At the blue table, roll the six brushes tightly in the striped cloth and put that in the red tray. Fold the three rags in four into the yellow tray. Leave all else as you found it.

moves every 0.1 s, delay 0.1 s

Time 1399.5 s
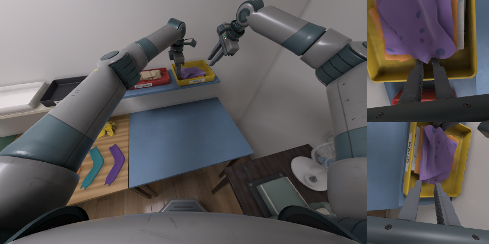C552 R535584420468585542478450584026e608542325 L488611427500598521524520405019e446552338 E500552

L498499497500500500492
hold
L498499498
hold
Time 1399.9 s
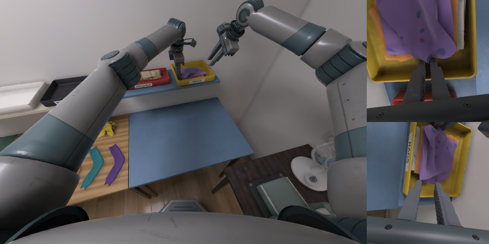C552 R535584420468585542478450584026e607542325 L488611427499598521524520405011e446552338 E500552

hold
hold
L499498497501500500495
L499498497501500500495
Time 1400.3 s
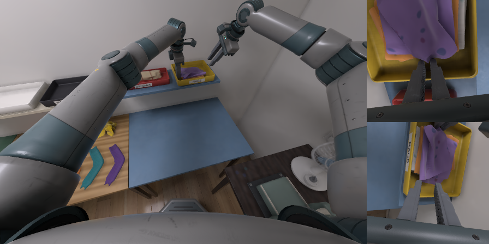C552 R535584420468585542478450584026e607542325 L488611427499598521524520405011e446552338 E500552

L498499498500500500495
L498499498
hold
hold
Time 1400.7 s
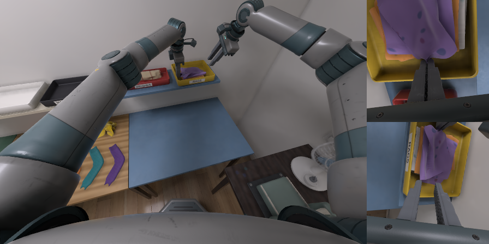C552 R535584420468585542478450584026e608542325 L488611427499598521524520405002e447552338 E500552

hold
hold
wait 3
L499493497
L500486498501500500500
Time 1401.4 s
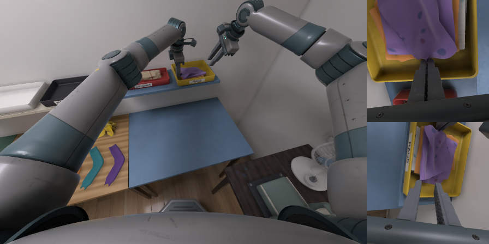C552 R535584420468585542478450584026e607542325 L488611427499598521524520405002e447552338 E500552

L500480498502500500500
L501477498502500500500
L501477499503500499500
L503478500504501498500
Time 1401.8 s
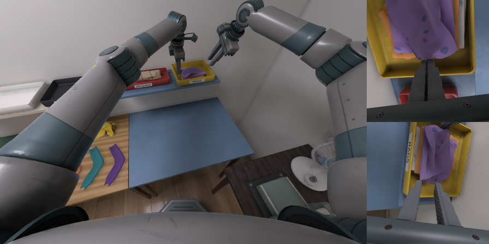C552 R535584420468585542478450584026e607542325 L489604428499597523524522405002e447549338 E500552

L504481501505501497500e494492500
L504484501505501497500
L502489500
hold
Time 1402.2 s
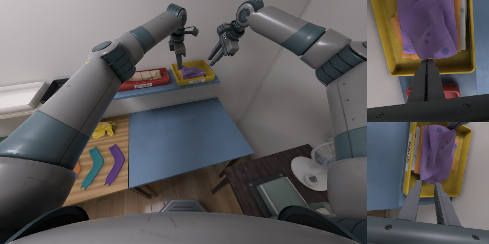C552 R535584420468585542478450584026e608542325 L491598429502596528523527407002e443546338 E500552

L499498498
hold
hold
hold
hold
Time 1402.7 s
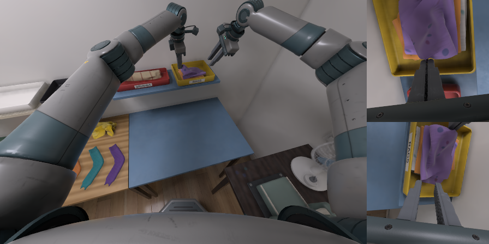C552 R535584420468585542478450584026e607542325 L491597429503596529523527407002e443546338 E500552

L498499497
hold
hold
hold
R507497492498499502500 L498499497
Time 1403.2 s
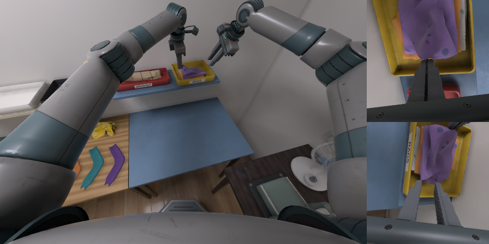C552 R535584420468585542478450584026e608542325 L491597429503596529523527407002e442546338 E500552

R516495485496498504503 L498499496
R525494479494496506500 L499499495
R529493475493495507500e521503488 L500499494
R530494474492495507500 L500499494
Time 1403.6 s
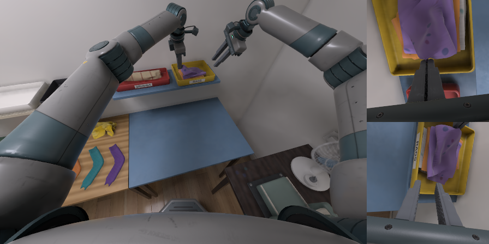C552 R541583415462585537478453586029e613543322 L491597428503596529523527407002e442546338 E500552

R528495475491496507503 L500498494
R524497477491496507500 L501495495502500499500
R522499479492496506500 L503490496504501499500
R520502481493497506500 L505482498507501499500
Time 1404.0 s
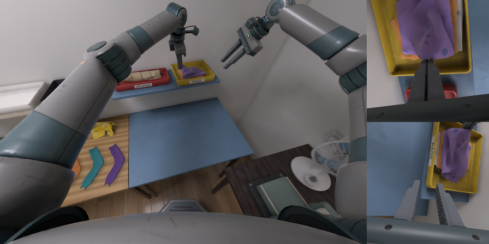C552 R551581406453584525477461589032e621545317 L491597427503595530523529407002e439546339 E500552

R520503481493497506503 L509475499509501499500
R518504481492497506500 L512468500511501499500
R517505481492497506500 L514466501512502499500
R514505482493497506500 L513464502512502500500
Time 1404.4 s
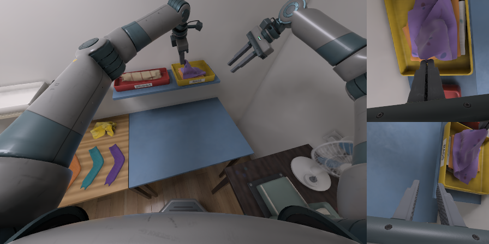C552 R559583400446582516477467592035e626548313 L495588427504591541522539411002e435544339 E500552

R511506481493497506503 L512465503512501500500e504484500
R508507480492498506500 L512466504511501501500
R505507479492498507500 L512468504511500502500
R504508478492498507500 L512468504510500502500
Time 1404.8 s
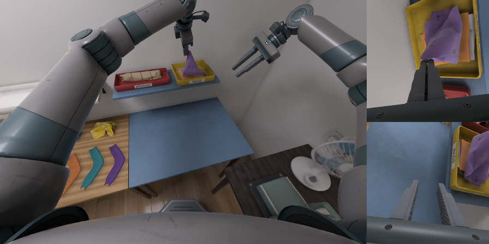C552 R563586394439579507476474594038e629551310 L500576429504585553520551417002e434539338 E500552

R504509478492498508503e504511497 L513469504510500502500
R503509478492498508500e504509497 L513467505510500502500
R502510478492498508500 L512468504510500502500
R502509478492498508500 L511467505510500502500
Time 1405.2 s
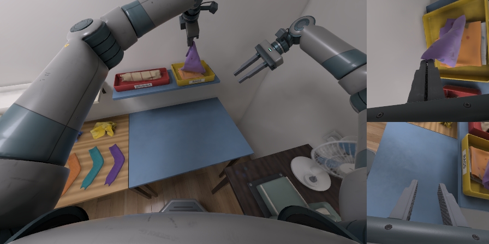C552 R565589386431572497476481595041e632555307 L505564431502577563519562424002e438534337 E500552

R502509478493498508500 L510467504510500502500
R500509479493498508500 L510466504509500503500
R499511478493498508504 L508465504509500503500
R497511477493499508500 L508464504509500502500
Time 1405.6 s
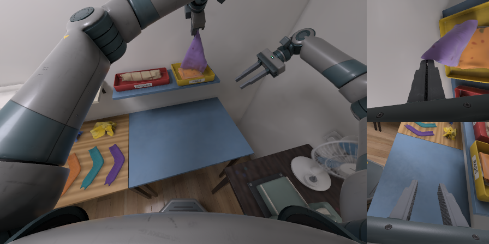C552 R566593379424565490476487596041e635560304 L510552434499570572517571431002e443528336 E500552

R495511476494499508500 L508462504510500502500e516484495
R494510477494499508500 L507463504509500502500e517483494
R494510479494499508500 L506465504508500502500
R495508483495499506500 L505471503507500501500
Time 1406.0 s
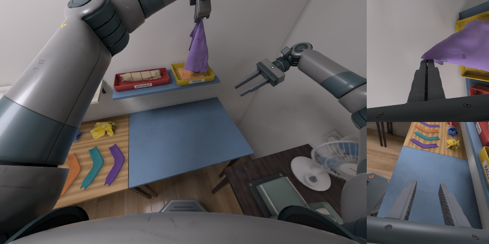C552 R564597371418556484475492597045e637565299 L513540436497561579515578439002e447522334 E500552

R495506486496499505500 L503477502506500501500
R496503491498500503500 L501486501
hold
R499499498
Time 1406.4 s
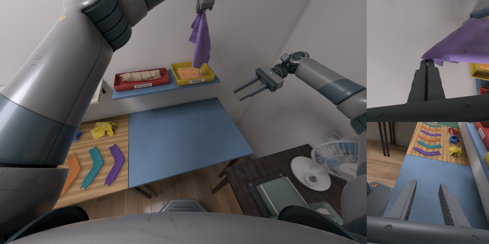C552 R563600367415550481475495597045e639569297 L514533437497557582514582444002e450519333 E500552

hold
hold
hold
hold
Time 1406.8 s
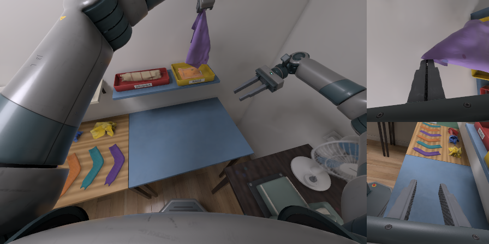C552 R563600367415550481475495597045e639569297 L515532437497557582514582444002e450519333 E500552

hold
L499499498
hold
hold
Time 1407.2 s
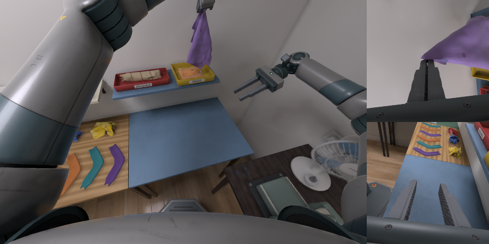C552 R563600367415550481475495597045e639569297 L515532437497557582514582444002e450519333 E500552

hold
hold
hold
hold
